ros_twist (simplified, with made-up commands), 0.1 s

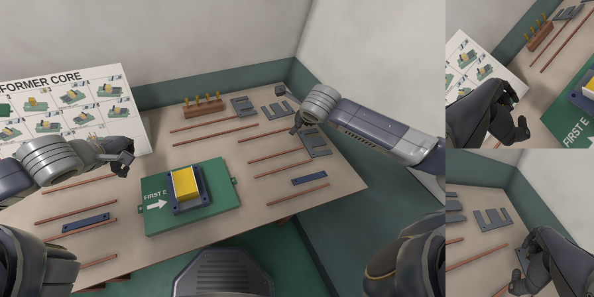R 550 -257 89, 6 9 -99, 82 -57 -1, 28, tips 16 17 107, 16 76 108, 6 44 74, -10 40 66, -21 40 59. L 384 271 113, 0 0 -100, -100 0 0, 16, tips 17 -25 106, 17 -69 108, 7 -44 74, -10 -40 66, -22 -39 60. Base. Head 0 55. Camera 105 0 591, 57 0 -82, 0 -100 0

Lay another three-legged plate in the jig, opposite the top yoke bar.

right_twist: {linear: {x: 0.182, y: 0.011, z: -0.052}, angular: {x: 0.06, y: -0.05, z: -0.69}}
right_gripper: {position: 0.027}
right_thumb: {thumb_x: 0.000, thumb_y: 0.000, thumb_z: 0.000}
right_index: {index_x: 0.000, index_y: 0.000, index_z: 0.000}
right_middle: {middle_x: 0.000, middle_y: 0.000, middle_z: 0.000}
right_ring: {ring_x: 0.000, ring_y: 0.000, ring_z: 0.000}
right_little: {little_x: 0.000, little_y: 0.000, little_z: 0.000}
left_twist: {linear: {x: 0.000, y: 0.000, z: 0.000}, angular: {x: 0.00, y: 0.00, z: 0.00}}
left_gripper: {position: 0.017}
left_thumb: {thumb_x: 0.000, thumb_y: 0.000, thumb_z: 0.000}
left_index: {index_x: 0.000, index_y: 0.000, index_z: 0.000}
left_middle: {middle_x: 0.000, middle_y: 0.000, middle_z: 0.000}
left_ring: {ring_x: 0.000, ring_y: 0.000, ring_z: 0.000}
left_little: {little_x: 0.000, little_y: 0.000, little_z: 0.000}
cmd_vel: {linear: {x: 0.000, y: 0.000}, angular: {z: 0.00}}
head: {pan: 0.00, tilt: 0.00}
